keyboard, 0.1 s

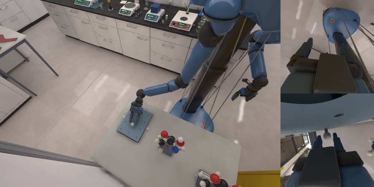R -113 946 345, -29 42 -86, 95 0 -32, 39. L 738 939 510, 0 100 0, -99 0 12, 94. Base. Camera 1002, -5 84 53, 100 6 0

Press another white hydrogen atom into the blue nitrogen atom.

R> a2 f2 s5
